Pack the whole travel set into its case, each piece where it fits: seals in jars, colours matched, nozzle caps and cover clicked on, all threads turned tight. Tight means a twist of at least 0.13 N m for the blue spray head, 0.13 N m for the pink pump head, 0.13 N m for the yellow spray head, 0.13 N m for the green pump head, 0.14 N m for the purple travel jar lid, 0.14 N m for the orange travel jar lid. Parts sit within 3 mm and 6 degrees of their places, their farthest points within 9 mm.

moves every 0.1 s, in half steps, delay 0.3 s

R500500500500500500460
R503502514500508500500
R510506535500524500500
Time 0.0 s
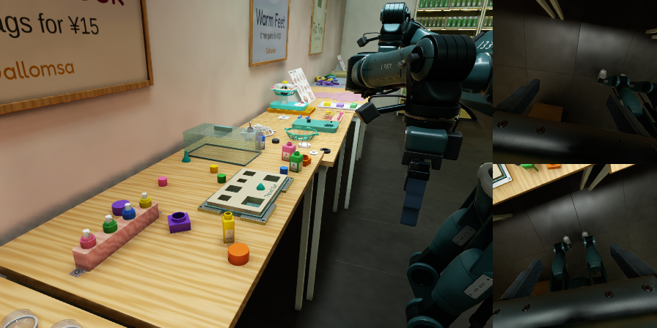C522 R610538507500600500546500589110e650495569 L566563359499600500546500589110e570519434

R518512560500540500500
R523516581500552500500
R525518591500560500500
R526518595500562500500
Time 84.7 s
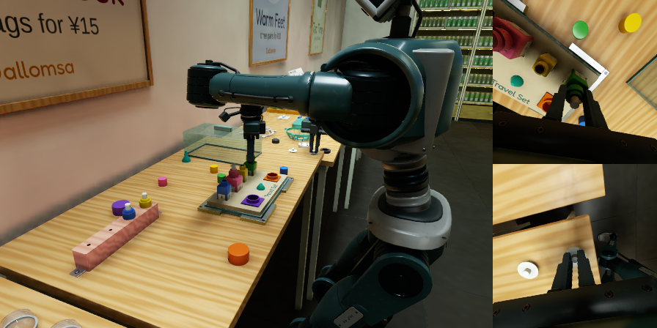C522 R573609557501600500593499462010e642526556 L506591490501600501507499600027e482524419

L501506502500612500500
L501506502500612500500
L503506501500612500500
L503504501500606500500
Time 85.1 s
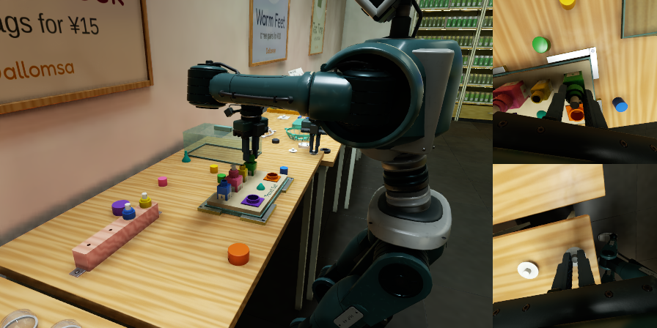C522 R573609557501600500593499462010e642526556 L506591490501600501579499562027e482525420

L502504499502566499500
L502504499502524499500
hold
hold
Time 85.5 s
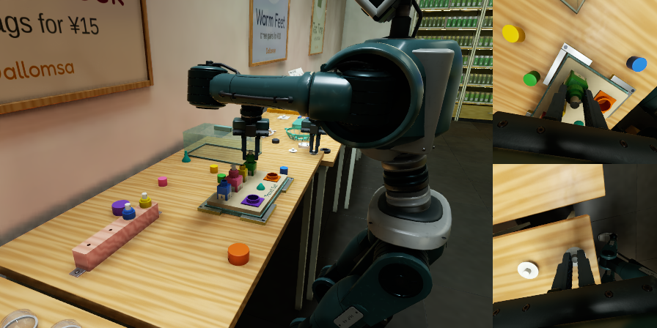C522 R573609557501600500593499462010e642526556 L506591490501600501599499490027e482525420

L500502500499502498510
L500500500499494498508
L500500500500454500500
L502498499500412500500
L500500500500394500500
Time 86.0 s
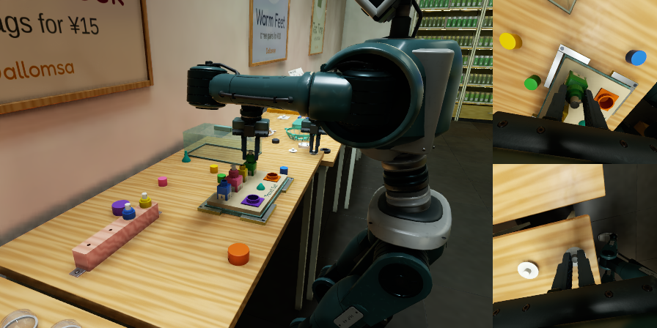C522 R573609557501600500593499462010e642526556 L506591490501600501599499485031e482525419

L500500500500390500500e499496498
L500500500502390499500
L500500500502390499500
L500500500499390498500
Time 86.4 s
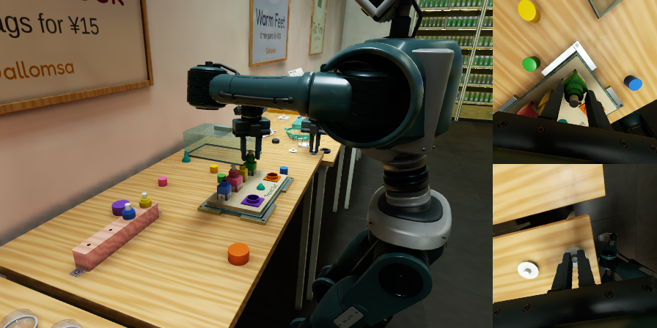C522 R573609557501600500593499462010e642526556 L506591490501600501592499539035e482525419

L500500500499392498500e499494503
L500500500500390500500
L500500500500390500500
L500500500500390500500
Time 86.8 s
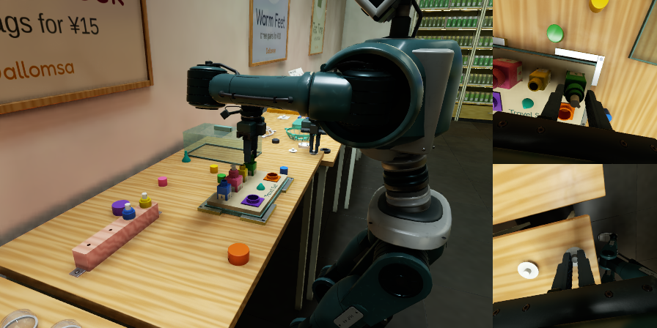C522 R573609557501600500593499462010e642526556 L506591490501600501533499594035e482525419

L500500500500390500500
L500500500502390499500
L500500500502392499500e501494502
L500500500500392500500
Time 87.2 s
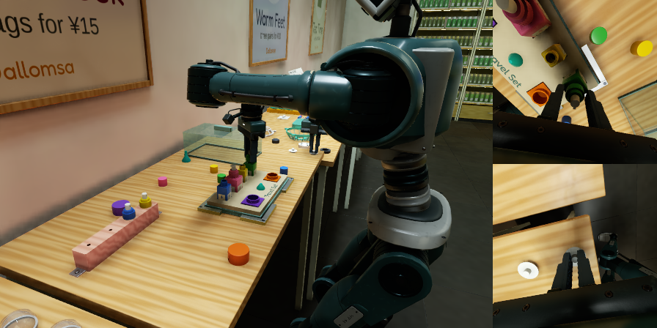C522 R573609557501600500593499462010e642526556 L506591490501600501452500588035e482524420

L501500502500390500500
L500500500500388500500
L500500500500388500500
L500500500500390500500
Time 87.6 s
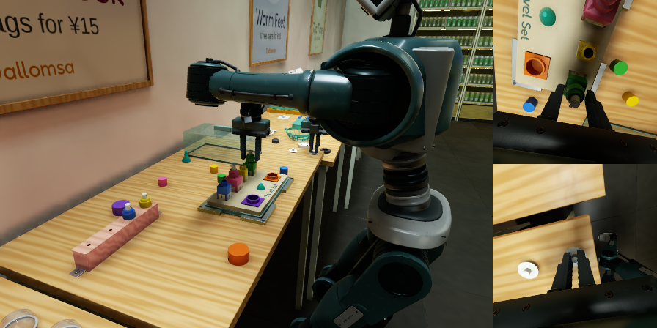C522 R573609557501600500593499462010e642526556 L506591490501600501403501523035e482523420

Re500502500 L500500500500390500500e500494500
L500500500502390499500
L500500500500390500500
L498500501500390500500
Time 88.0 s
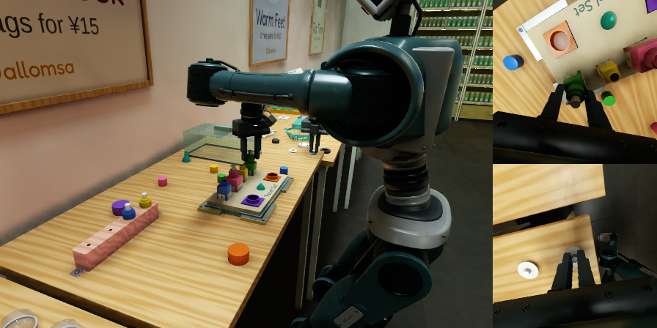C522 R573609557501600500593499462010e642526556 L506591490501600501418501443035e482524420

L500500500500392500500e502494504
L500500500500392500500
L500500500499390498500
L500500500501390497500
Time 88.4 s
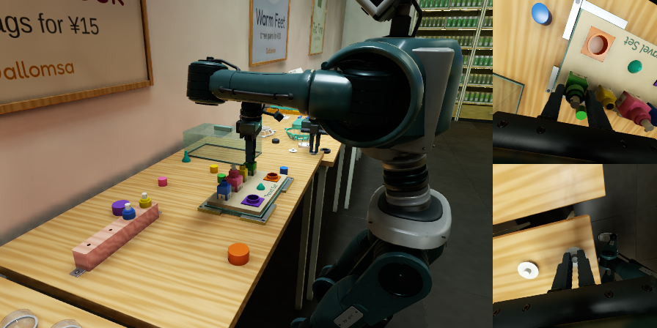C522 R573609557501600500593499462010e642526556 L506591490501600501488501401035e482523420

L500500500502396499500
L500500500500438500500
L500500500500478500500
hold
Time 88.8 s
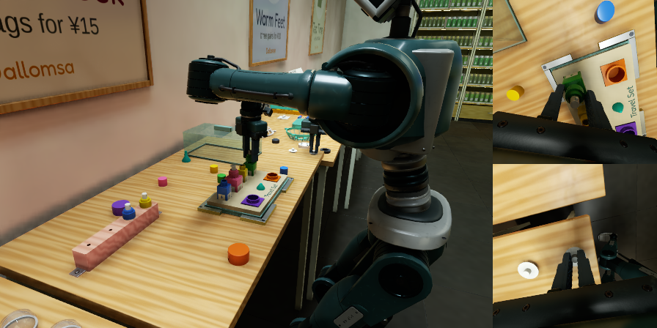C522 R573609557501600500593499462010e642526556 L506591490502600501565500424035e482522420

L500500500500500500487
hold
hold
hold
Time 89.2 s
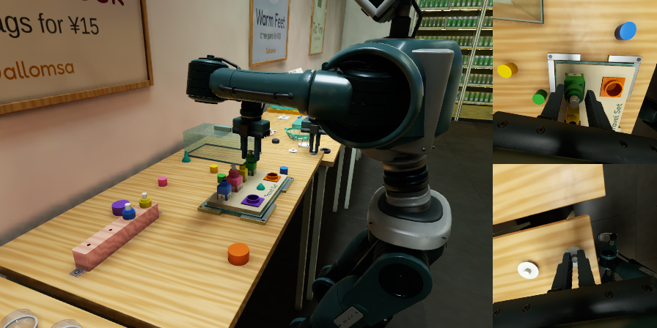C522 R573609557501600500593499462010e642526556 L506591490501600501584500446035e482522420

L500500500500508500500
L500502500500548500494
L500504500500588500500
L500504500500606500500
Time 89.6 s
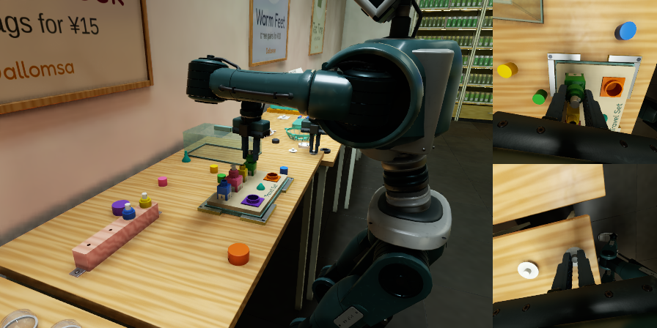C522 R573609557501600500593499462010e642526556 L506591490502600501584499446027e482522420

L500504500500610500500
L500504500501610502500
L501504502501608502500
L501504502500610500500
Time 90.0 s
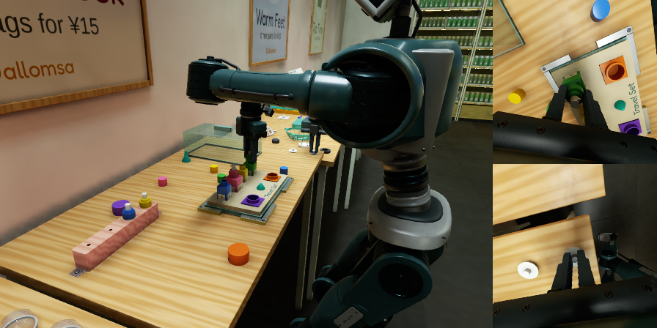C522 R573609557501600500593499462010e642526556 L506591490502600501543500410027e482523420

L501504502502612499500
L501504502502610499500
L501504502502610499500
L501504502502610499500
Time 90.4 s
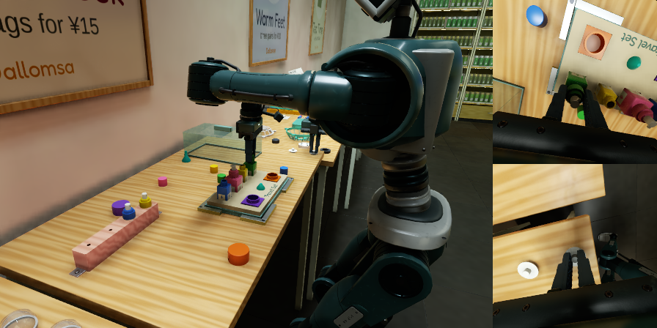C522 R573609557501600500593499462010e642526556 L506591490501600500461501408027e482523420

L501504502502610499500
L501504502502610499500
L502504504502610499500
L504504503502612499500
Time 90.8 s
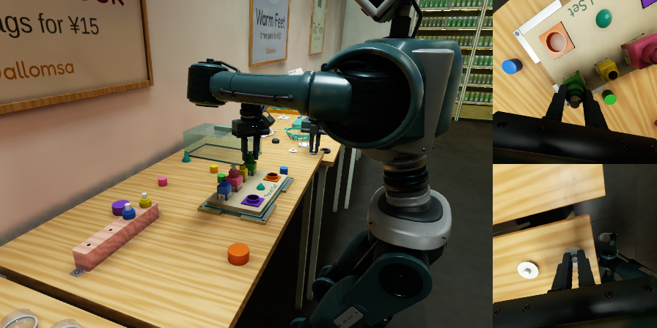C522 R573609557501600500593499462010e642526556 L506591490501600500406501467027e482524420

L503504501502610499500
L503504501502610499500
L503504501499610498500
L503504501499610498500
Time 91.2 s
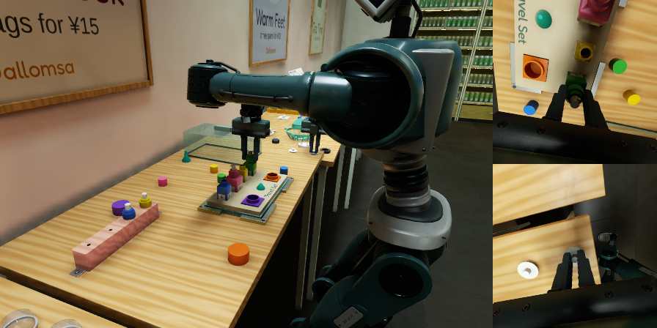C522 R573609557501600500593499462010e642526556 L506591490501600501412500548027e482524420

L503504501500612500500
L503504501500612500500
L503504501500612500500
L503504501500610500500
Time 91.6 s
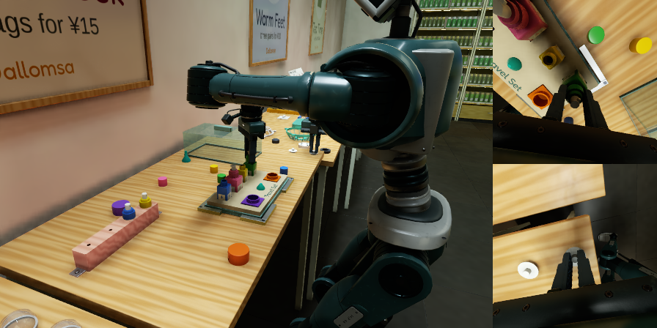C522 R573609557501600500593499462010e642526556 L506592490501600501476499597027e482525419

L503504501500610500500
L503504501498610501500
L502504499498610501500
L502504499500612500500
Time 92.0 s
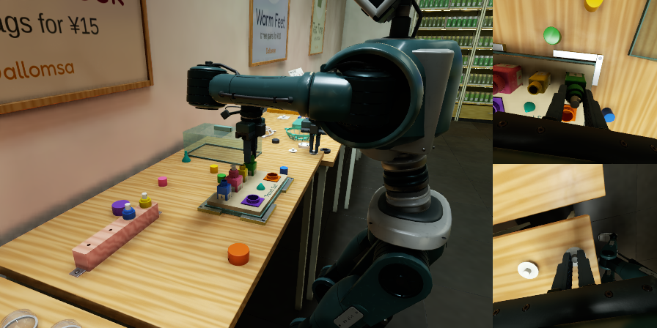C522 R573609557501600500593499462010e642526556 L506592490501600502557498582027e482525419

L502504499500602500500
L500504500500564500500
L500504500500522500500
hold
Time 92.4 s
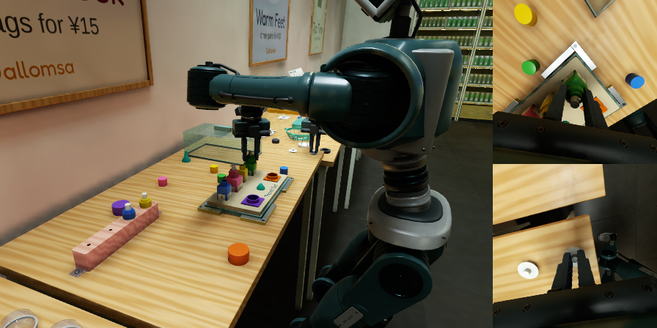C522 R573609557501600500593499462010e642526556 L506592490501600502599499513027e482525419

L500504500500500500500
hold
L500502500500500500510
L500502500498500501508
L500500500498492501500
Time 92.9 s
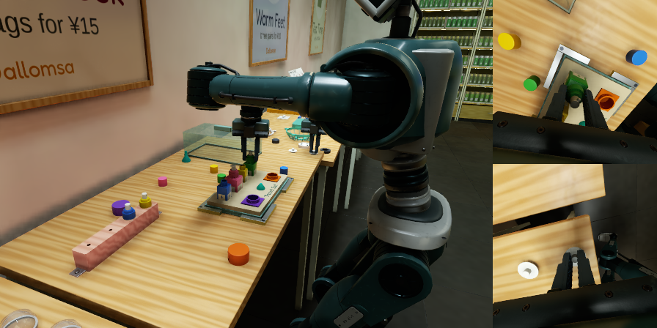C522 R573609557501600500593499462010e642526556 L506592490501600501599499485027e482525419

L500498500500452500500
L500498500500412500500e499494498
L500500500500394500500
L500500500500390500500
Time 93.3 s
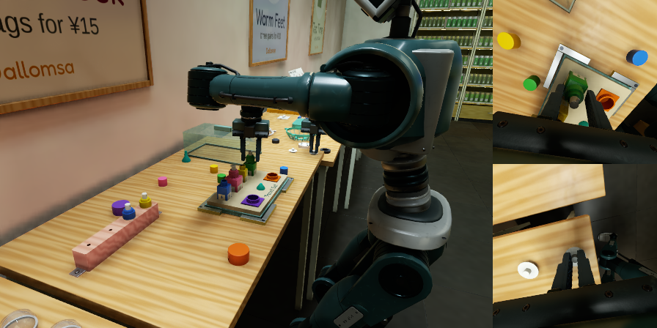C522 R573609557501600499593499462010e642526556 L506592490501600500599499487035e482525420

L500502500500390500500
L500500500500390500500
L500500500500390500500
L500500500500390500500e498494501
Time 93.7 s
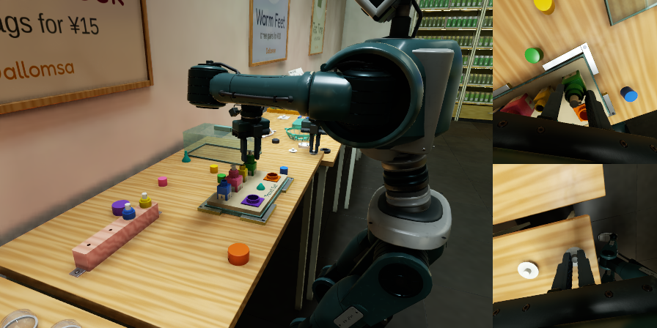C522 R573609557501600500593499462010e642526556 L506592490501600500582499557035e482525420

L500500500501390502500
L501500502501390502500
L503500501502390499500
L500500500502390499500
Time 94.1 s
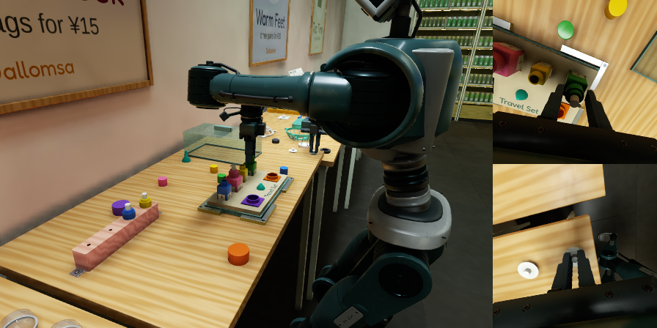C522 R573609557501600500593499462010e642526556 L506592490501600500512500599035e482525420

L500500500500390500500
L500500500500392500500e502492504
L500500500500390500500
L500500500501390502500
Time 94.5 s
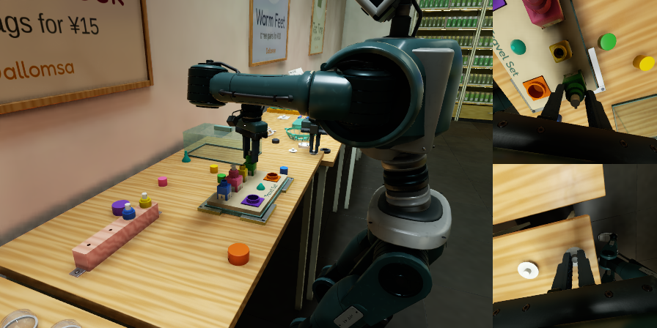C522 R573609557501600500593499462010e642526556 L506592490501600501434500575035e482524420

L500502500501390502500
L500500500500390500500
L500500500500390500500
Re500502500 L500500500500390500500e500492500
